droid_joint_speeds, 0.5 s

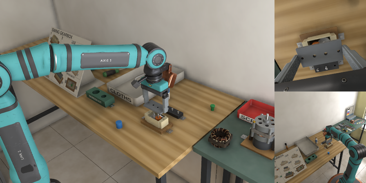R joints 19 -7 111 0 76 -19, 550 -173 103, 0 0 -100, 1 100 0, 97. Camera -139 -850 762, 57 64 -52, 71 -70 -9

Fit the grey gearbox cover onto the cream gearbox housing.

[0.00, 0.01, 0.05, 0.00, -0.06, 0.00, 0.21]
